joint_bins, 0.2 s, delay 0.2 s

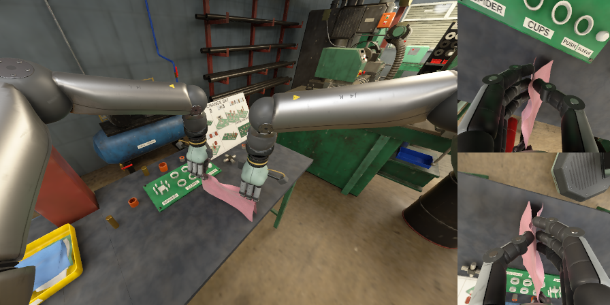R joints 120 16 -111 105 -70 25 19, 487 -39 120, 0 1 -100, -93 36 0, 0, tips 0 -8 144, 23 8 147, 0 10 146, -23 8 147. L joints 120 25 -120 93 -73 26 -46, 568 158 119, 0 0 -100, 93 -36 0, 0, tips 0 7 143, 23 -8 146, 0 -10 146, -23 -8 146. Torso joints 652. Base. Head 6 37. Camera 142 10 560, 79 8 -61, 10 -100 0

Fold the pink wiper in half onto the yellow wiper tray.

133 126 131 129 126 133 119 0 128 128 128 128 128 128 128 128 128 128 128 128 134 137 132 142 123 128 144 0 128 128 128 128 128 128 128 128 128 128 128 128 129 128 128 128 128 128
